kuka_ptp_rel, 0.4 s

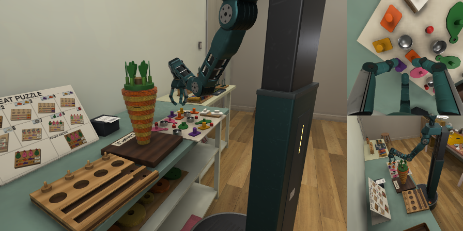R joints 15 29 88 -27 -87 -141, 545 -172 858, -1 1 -100, -51 86 1, 36, tips 0 -26 152, 23 13 152, -23 13 152. Torso joints 651. Base. Camera -354 741 1185, 69 -66 -30, -70 -72 -3

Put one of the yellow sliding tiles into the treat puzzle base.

PTP_REL {A1 4.71, A2 8.81, A3 -21.85, A4 0.38, A5 13.15, A6 3.66}
GRIP(36.7)
